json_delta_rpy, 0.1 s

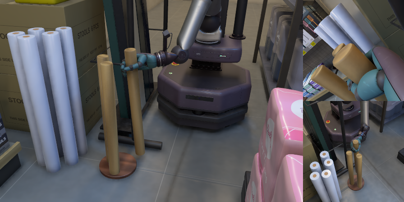R 587 -272 473, 88 -43 -21, -43 -90 1, 0, tips 14 37 120, 17 51 121, 5 46 121, -12 53 119, -29 62 109. Camera 1540 86 873, -85 -22 -47, -25 97 0

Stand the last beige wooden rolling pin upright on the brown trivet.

{"arm": {"position": {"x": 8.2, "y": -3.3, "z": -2.9}, "rotation": {"roll": -0.4, "pitch": -0.6, "yaw": 0.0}}}
